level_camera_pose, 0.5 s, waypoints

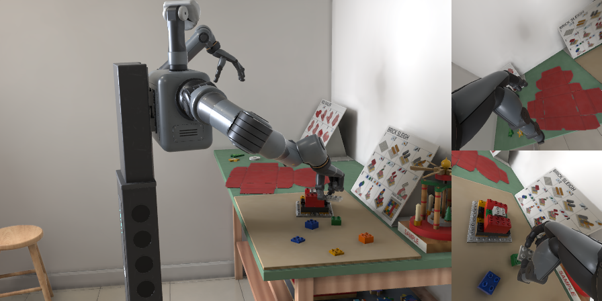R 321 528 1692, 4 100 3, 71 -5 70, 15, tips 17 23 108, 26 65 109, 6 44 68, -13 41 60. L 9 182 2346, 0 100 0, -96 0 -27, 96, tips 17 13 122, 29 -106 123, 6 -107 125, -18 -107 121. Base. Camera 629, -1 21 98, 100 3 0
R580632673504600503571495570015t500500500i500500500m500500500r500500500 L502545836500600500404500473096t500500500i500500500m500500500r500500500 B500500500

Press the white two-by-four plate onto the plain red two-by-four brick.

R572632694502600504542495591013t500500499i500498499m500500501 B500500501
